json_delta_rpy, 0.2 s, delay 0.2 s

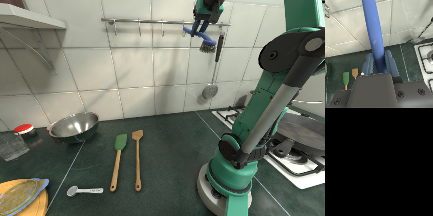R 218 -219 457, 52 -52 -68, -71 -70 0, 19. Camera 50 264 414, 48 -73 -48, -83 -55 0

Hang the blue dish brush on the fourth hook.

{"arm": {"position": {"x": -0.2, "y": -0.3, "z": -4.6}, "rotation": {"roll": 0.3, "pitch": 0.2, "yaw": 0.0}, "grip": 0.00}}
